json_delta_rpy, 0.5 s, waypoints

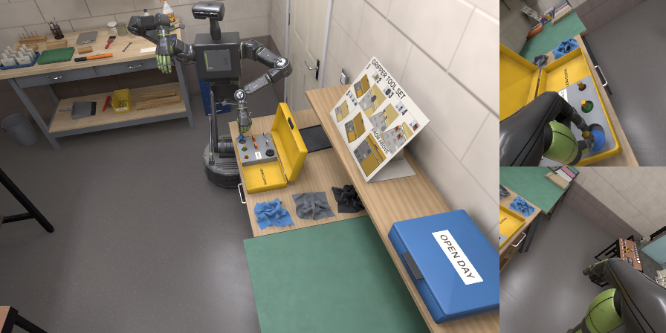R 406 -214 505, 0 0 -100, 100 0 0, 96, tips 15 -12 123, 21 106 124, 4 106 125, -13 107 122, -28 104 102. L 514 138 98, 4 -13 -99, -95 -32 0, 1, tips 16 -34 124, 17 -55 125, 6 -45 62, -10 -43 56, -22 -42 51. Base. Camera 2005 266 1397, -68 -4 -73, 0 100 -6

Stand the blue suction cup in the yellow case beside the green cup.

{"right": {"position": {"x": -0.2, "y": 0.3, "z": 0.1}}, "left": {"position": {"x": 16.4, "y": 3.9, "z": -13.2}, "rotation": {"roll": -0.1, "pitch": -0.3, "yaw": 0.0}, "grip": 0.00, "thumb": {"thumb_x": 1.3, "thumb_y": -9.8, "thumb_z": -2.9}, "index": {"index_x": 1.5, "index_y": 10.4, "index_z": -3.9}, "middle": {"middle_x": 0.0, "middle_y": 0.0, "middle_z": -0.2}, "ring": {"ring_x": -0.1, "ring_y": -0.3, "ring_z": -0.1}, "little": {"little_x": 0.4, "little_y": 0.0, "little_z": -0.1}}, "base": {"forward": 0.1, "left": -0.1, "turn_left": 0.0}}
